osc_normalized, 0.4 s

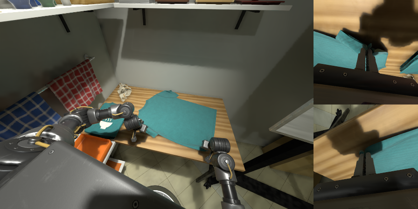R 519 -177 49, 30 0 -95, 0 100 0, 4. L 456 284 98, 38 0 -93, 0 100 0, 4. Base. Head 23 46. Camera 124 31 776, 64 27 -72, 39 -92 0

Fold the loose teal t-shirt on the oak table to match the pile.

[0.074, -0.001, 0.066, -0.008, 0.156, -0.002, 1.00, 0.345, 0.002, 0.197, -0.007, 0.065, 0.001, 0.89, 0.000, 0.000, 0.000, 0.000, 0.000]
